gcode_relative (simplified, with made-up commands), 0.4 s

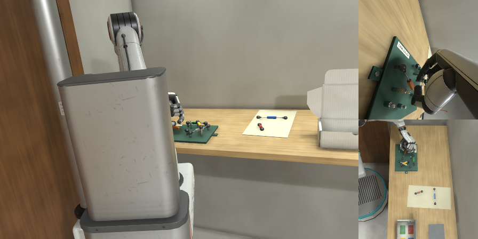R 577 -34 48, -47 -52 -71, 72 -69 3, 5, tips 22 48 154, 26 83 157, 9 64 89, -14 60 80, -32 59 72. Camera -706 -171 496, 94 10 -31, 7 -99 -11

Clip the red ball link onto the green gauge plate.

G91 G1 X-4.4 Y-78.4 Z27.1 A1.9 B-3.0 C-10.3 S8.0
M100 (thumb) 1.8 -1.5 -0.1
M100 (index) -1.7 2.4 -0.7
M100 (middle) 0.0 -0.4 7.8
M100 (ring) 0.1 -1.9 6.2
M100 (little) 0.9 -2.2 8.6
